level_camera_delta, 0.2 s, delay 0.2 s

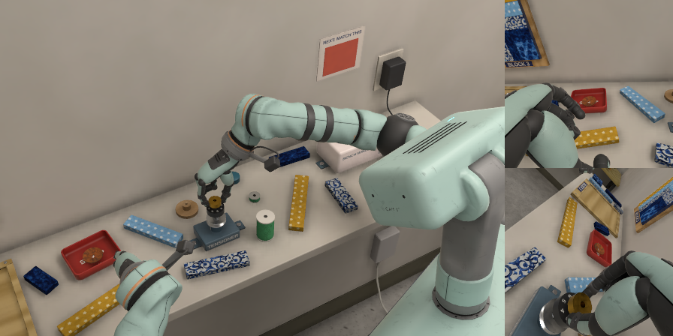R -73 869 844, 0 100 0, -95 0 -31, 11, tips 13 23 104, 12 55 106, 6 38 53. L -173 841 650, 28 82 50, 87 0 -49, 31, tips 13 -10 91, 13 -69 91, 5 -36 62. Camera 974, 0 68 73, 100 0 0

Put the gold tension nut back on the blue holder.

R501501499500500500507t499494500i500506500m500500500 L500500500500500500501t500500500i500499500m500500500
